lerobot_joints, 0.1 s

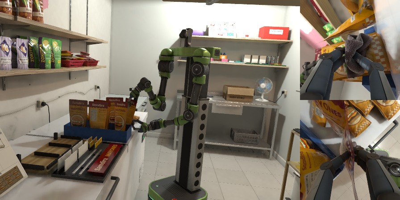R joints -23 5 133 -28 -99 170, 470 -176 1080, 7 -42 -91, -99 -17 0, 0, tips 0 -6 146, 12 6 148, -12 7 148. L joints -66 0 70 -85 -53 72, 442 -186 915, 81 -48 33, 51 31 -80, 0, tips 0 11 145, 12 -8 148, -12 -6 147. Torso joints 680. Base. Camera 1457 1576 1477, -55 -82 -17, -83 55 6
{"right_j1.pos": -22.9, "right_j2.pos": 5.3, "right_j3.pos": 133.0, "right_j4.pos": -28.0, "right_j5.pos": -98.8, "right_j6.pos": 169.6, "right_grip.pos": 0, "right_thumb_x.pos": 0.0, "right_thumb_y.pos": -6.0, "right_thumb_z.pos": 146.4, "right_index_x.pos": 11.5, "right_index_y.pos": 6.0, "right_index_z.pos": 147.7, "right_middle_x.pos": -11.5, "right_middle_y.pos": 7.2, "right_middle_z.pos": 148.4, "left_j1.pos": -66.0, "left_j2.pos": 0.4, "left_j3.pos": 70.3, "left_j4.pos": -85.3, "left_j5.pos": -53.3, "left_j6.pos": 71.9, "left_grip.pos": 0, "left_thumb_x.pos": 0.0, "left_thumb_y.pos": 10.6, "left_thumb_z.pos": 144.5, "left_index_x.pos": 11.5, "left_index_y.pos": -7.8, "left_index_z.pos": 147.7, "left_middle_x.pos": -11.5, "left_middle_y.pos": -5.8, "left_middle_z.pos": 147.2, "t1.pos": 680.5, "forward.pos": 0.0, "left.pos": 0.0, "turn_left.pos": 0.0}

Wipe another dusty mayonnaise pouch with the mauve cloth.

{"right_j1.pos": -23.1, "right_j2.pos": 5.5, "right_j3.pos": 133.3, "right_j4.pos": -28.1, "right_j5.pos": -99.2, "right_j6.pos": 169.5, "right_grip.pos": 0, "right_thumb_x.pos": 0.0, "right_thumb_y.pos": 17.7, "right_thumb_z.pos": 133.1, "right_index_x.pos": 11.5, "right_index_y.pos": -12.7, "right_index_z.pos": 138.0, "right_middle_x.pos": -11.5, "right_middle_y.pos": -12.4, "right_middle_z.pos": 138.2, "left_j1.pos": -71.1, "left_j2.pos": -2.5, "left_j3.pos": 75.8, "left_j4.pos": -80.4, "left_j5.pos": -58.5, "left_j6.pos": 68.1, "left_grip.pos": 0, "left_thumb_x.pos": 0.0, "left_thumb_y.pos": -10.3, "left_thumb_z.pos": 133.8, "left_index_x.pos": 11.5, "left_index_y.pos": 13.2, "left_index_z.pos": 136.9, "left_middle_x.pos": -11.5, "left_middle_y.pos": 12.9, "left_middle_z.pos": 138.1, "t1.pos": 680.8, "forward.pos": 0.0, "left.pos": 0.0, "turn_left.pos": 0.0}
